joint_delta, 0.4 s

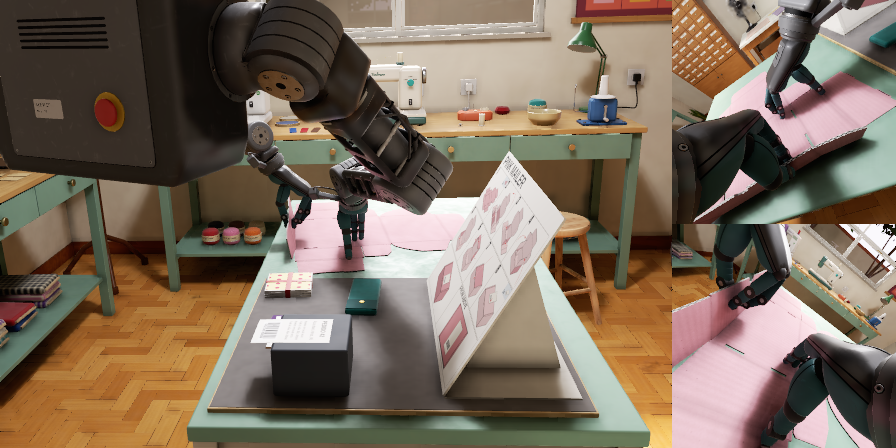R joints 47 16 -68 66 30 -45 32, 636 -21 834, 3 1 -100, 91 40 3, 96, tips 13 -13 123, 21 100 126, 3 102 124, -13 105 122. L joints 46 21 -50 64 62 -62 -35, 631 121 874, -6 10 -99, -52 85 11, 0, tips 16 -32 123, 21 -46 124, 6 -46 124, -13 -48 122. Torso joints 440. Base. Camera -690 -678 1362, 84 44 -31, 45 -89 -3

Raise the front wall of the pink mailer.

R490497494486504507496500t502504502i500504499m501501501r500500500 L474519514536486534540529t500518500i501475501m500478501r499475501 T499 B500500500
